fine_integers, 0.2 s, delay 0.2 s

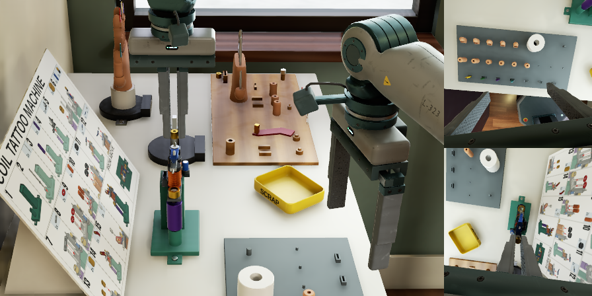R 713 -111 189, 0 0 -100, 97 -23 0, 12. L 528 196 178, 0 0 -100, 0 -100 0, 128. Base. Camera 914 925 767, -23 -83 -50, -97 25 1
71312,-11106,18866,-24650,-19454,-38,1178,52763,19604,17756,-31410,-21,36,12800,0,0,0

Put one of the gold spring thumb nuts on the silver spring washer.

71392,-11248,18025,-24647,-19453,-42,0,52747,19603,17764,-31413,-20,35,12800,2,0,0
